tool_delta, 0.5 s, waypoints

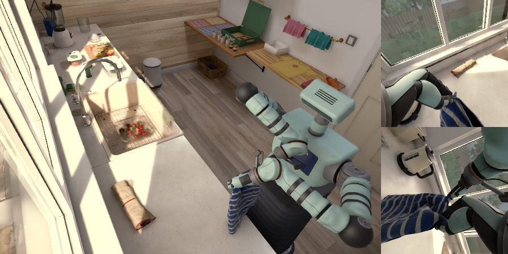R 321 838 662, -40 89 23, -79 -20 -59, 1, tips 13 29 105, 17 42 105, 4 43 106. L 210 838 598, -19 88 44, 89 -4 46, 0, tips 12 -29 105, 17 -39 104, 4 -39 104. Base. Camera 2063, 4 67 74, 100 -6 0

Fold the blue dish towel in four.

R479501473502504502499t502524490i499485493m500492496 L524505475499494501500t504478491i499513494m500505497 B500500500
